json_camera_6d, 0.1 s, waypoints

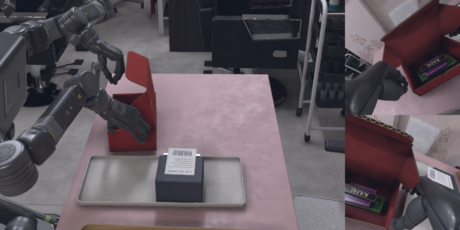R -130 48 1464, 0 63 77, 99 9 -8, 77, tips 15 1 124, 21 94 125, 4 93 125, -12 94 122, -27 94 107. L -193 -114 1641, 6 89 45, -100 5 3, 0, tips 15 -44 124, 22 -54 126, 4 -50 125, -12 -51 122, -28 -53 109. Base. Camera 908, -3 -84 -54
{"right": {"position": [-0.130, 0.048, 1.464], "rotation": [0.116, -0.768, 0.630, 0.993, 0.088, -0.076], "gripper": 0.077, "thumb": [0.015, 0.001, 0.124], "index": [0.021, 0.094, 0.125], "middle": [0.004, 0.093, 0.125], "ring": [-0.012, 0.094, 0.122], "little": [-0.027, 0.094, 0.107]}, "left": {"position": [-0.193, -0.114, 1.641], "rotation": [-0.003, 0.451, -0.893, -0.998, 0.048, 0.028], "gripper": 0.000, "thumb": [0.015, -0.044, 0.124], "index": [0.022, -0.054, 0.126], "middle": [0.004, -0.050, 0.125], "ring": [-0.012, -0.051, 0.122], "little": [-0.028, -0.053, 0.109]}, "base": [0.000, 0.000, 0.000]}

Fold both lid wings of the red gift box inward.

{"right": {"position": [-0.130, 0.059, 1.472], "rotation": [0.116, -0.761, 0.639, 0.993, 0.070, -0.098], "gripper": 0.063, "thumb": [0.014, 0.014, 0.125], "index": [0.020, 0.094, 0.125], "middle": [0.004, 0.093, 0.125], "ring": [-0.012, 0.094, 0.122], "little": [-0.027, 0.095, 0.107]}, "left": {"position": [-0.190, -0.073, 1.599], "rotation": [-0.003, 0.531, -0.848, -0.996, 0.075, 0.051], "gripper": 0.000, "thumb": [0.015, -0.047, 0.123], "index": [0.021, -0.052, 0.125], "middle": [0.004, -0.050, 0.125], "ring": [-0.012, -0.052, 0.122], "little": [-0.028, -0.054, 0.109]}, "base": [0.000, -0.001, 0.001]}
